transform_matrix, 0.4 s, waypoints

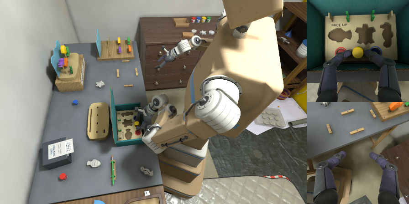R 362 -313 126, 64 5 -76, 8 -100 0, 60, tips 0 -39 146, 0 38 147. L 327 133 35, 43 25 -87, 50 -86 0, 33, tips 0 25 146, 0 -25 147. Base. Camera 121 595 926, 16 -58 -80, -94 -34 7
right matrix: 0.763 0.079 0.642 0.362 0.058 -0.997 0.053 -0.313 0.644 -0.003 -0.765 0.126; gripper: 0.060; thumb: 0.000 -0.039 0.146; index: 0.000 0.038 0.147
left matrix: 0.748 0.502 0.435 0.327 0.436 -0.865 0.248 0.133 0.500 0.005 -0.866 0.035; gripper: 0.033; thumb: 0.000 0.025 0.146; index: 0.000 -0.025 0.147
base: 0.000 0.000 0.000

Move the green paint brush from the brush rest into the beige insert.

right matrix: 0.763 0.079 0.641 0.362 0.058 -0.997 0.053 -0.313 0.644 -0.003 -0.765 0.126
left matrix: 0.813 0.391 0.430 0.329 0.315 -0.918 0.241 0.136 0.489 -0.060 -0.870 0.084; gripper: 0.025; thumb: 0.000 0.021 0.146; index: 0.000 -0.020 0.147
